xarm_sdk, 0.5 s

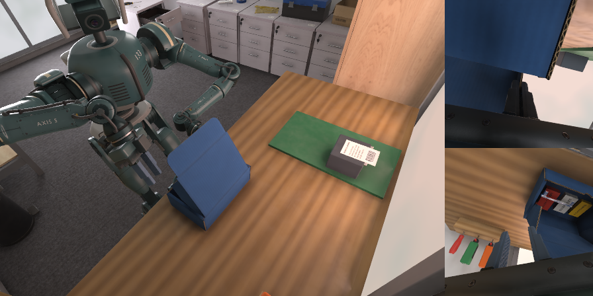R 473 -236 1056, 50 -1 -86, -43 86 -26, 32. L 510 35 938, 99 -2 -12, 2 100 -1, 2. Base. Camera 881 -428 1587, -43 52 -74, 81 59 -6
right.set_servo_cartesian([472.7, -236.2, 1056.0, -163.5, 25.6, -146.1])
right.set_gripper_position(251)
left.set_servo_cartesian([509.9, 34.8, 938.3, -173.0, 83.2, -174.3])
left.set_gripper_position(18)
base.move(0.0, 0.0, 0.0)

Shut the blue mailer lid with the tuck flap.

right.set_servo_cartesian([530.0, -217.8, 1088.0, -166.3, 6.4, -114.4])
right.set_gripper_position(297)
left.set_servo_cartesian([509.9, 34.6, 938.3, -172.7, 83.8, -174.4])
left.set_gripper_position(27)
base.move(0.1, 0.1, 0.0)
